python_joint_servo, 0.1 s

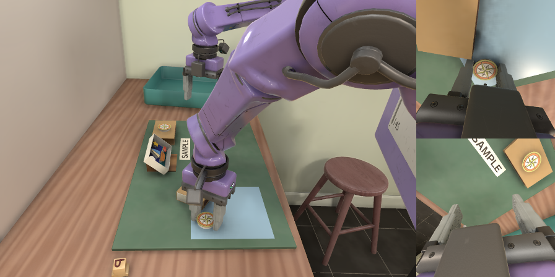R joints 115 35 62 81 -38 -97 -11, 580 -200 150, 0 0 -100, 98 -18 0, 90. L joints 128 16 33 106 -41 -51 -31, 466 117 20, 0 0 -100, -98 18 0, 42. Torso joints 687. Base. Camera 359 533 466, 23 -83 -51, -96 -29 5
right.servo_j([2.011, 0.606, 1.083, 1.410, -0.663, -1.696, -0.191])
right.gripper.move(0.090)
left.servo_j([2.230, 0.273, 0.576, 1.857, -0.711, -0.898, -0.539])
left.gripper.move(0.042)
torso.move(0.687)
base.move(0.000, 0.000, 0.000)

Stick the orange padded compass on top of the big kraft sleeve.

left.servo_j([2.238, 0.276, 0.579, 1.859, -0.703, -0.907, -0.540])
left.gripper.move(0.039)
